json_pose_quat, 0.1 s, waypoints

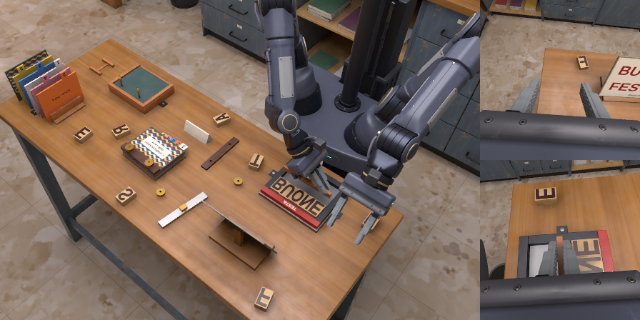R 357 155 74, -1 68 -73, 100 1 0, 9. L 526 301 218, 71 0 -71, 0 -100 0, 61. Base. Camera 1108 480 1143, -49 -41 -77, -64 76 0
{"right": {"position": [0.357, 0.155, 0.074], "rotation": [0.258, -0.655, -0.662, -0.257], "gripper": 0.009}, "left": {"position": [0.526, 0.301, 0.218], "rotation": [0.001, 0.924, 0.002, 0.383], "gripper": 0.061}, "base": [0.000, 0.000, 0.000]}

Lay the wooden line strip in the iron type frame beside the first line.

{"right": {"position": [0.356, 0.155, 0.064], "rotation": [0.254, -0.658, -0.661, -0.258], "gripper": 0.000}, "left": {"position": [0.525, 0.301, 0.218]}, "base": [0.000, 0.001, 0.000]}
